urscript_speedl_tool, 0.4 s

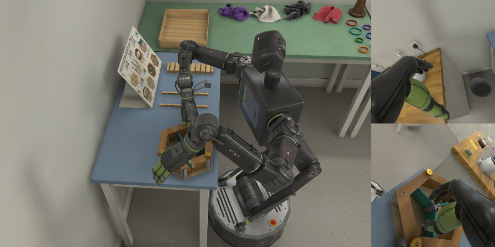R 2 1204 1058, 0 100 1, 19 1 -98, 45, tips 15 17 125, 24 77 125, 6 77 125, -10 41 66, -21 39 59. L -64 920 619, 1 100 0, 97 -1 26, 96, tips 15 12 123, 21 -106 124, 4 -106 125, -13 -107 122, -28 -104 102. Base. Camera 2207, -2 75 67, 100 3 0

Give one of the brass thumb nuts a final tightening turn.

speedl(in_tool([0.059, 0.213, 0.000, 0.00, 0.01, 0.59]), a=5) # right
rq_move(137) # right
set_thumb([0.000, 0.000, 0.000]) # right
set_index([0.000, 0.000, 0.000]) # right
set_middle([0.000, 0.000, 0.000]) # right
set_ring([0.000, 0.000, 0.000]) # right
set_little([0.000, 0.000, 0.000]) # right
speedl(in_tool([-0.002, 0.000, 0.000, 0.00, 0.00, 0.00]), a=5) # left
rq_move(0) # left
set_thumb([0.000, 0.000, 0.000]) # left
set_index([0.000, 0.000, 0.000]) # left
set_middle([0.000, 0.000, 0.000]) # left
set_ring([0.000, 0.000, 0.000]) # left
set_little([0.000, 0.000, 0.000]) # left
set_base([0.000, 0.000, 0.000])
